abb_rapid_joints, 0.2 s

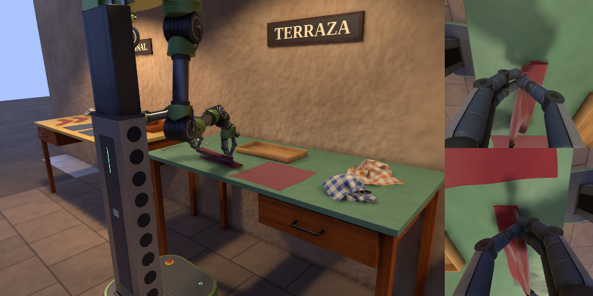R joints -23 -18 114 -20 -57 -150, 410 -121 884, 7 0 -100, -100 3 -7, 0, tips 0 -3 145, 12 5 147, -12 1 146. L joints -21 -20 115 -19 -55 -152, 404 135 880, 7 0 -100, 100 3 7, 0, tips 0 6 146, 12 -6 146, -12 -5 147. Torso joints 728. Base. Camera -744 -1258 1355, 67 69 -26, 71 -70 -4
T_ROB_R: MoveAbsJ [-22.9,-18.0,114.4,-20.5,-57.0,-150.1], vmax, fine, tool0;
T_ROB_R: g_MoveTo 0.0;
T_ROB_R: Set_thumb [0.0,-2.9,144.9];
T_ROB_R: Set_index [11.5,5.1,146.9];
T_ROB_R: Set_middle [-11.5,0.9,145.9];
T_ROB_L: MoveAbsJ [-20.5,-19.8,115.0,-18.9,-54.9,-152.2], vmax, fine, tool0;
T_ROB_L: g_MoveTo 0.0;
T_ROB_L: Set_thumb [0.0,5.6,145.9];
T_ROB_L: Set_index [11.5,-5.7,146.5];
T_ROB_L: Set_middle [-11.5,-5.2,147.3];
Set_torso [727.7];
Set_base [0.0,0.0,0.0];

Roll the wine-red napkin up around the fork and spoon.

T_ROB_R: MoveAbsJ [-24.7,-20.6,113.2,-22.9,-53.8,-146.3], vmax, fine, tool0;
T_ROB_R: Set_thumb [0.0,15.5,134.4];
T_ROB_R: Set_index [11.5,-10.4,139.0];
T_ROB_R: Set_middle [-11.5,-12.6,138.3];
T_ROB_L: MoveAbsJ [-22.2,-22.4,113.8,-21.3,-51.7,-148.6], vmax, fine, tool0;
T_ROB_L: Set_thumb [0.0,-16.0,134.2];
T_ROB_L: Set_index [11.5,9.1,139.5];
T_ROB_L: Set_middle [-11.5,12.0,138.9];
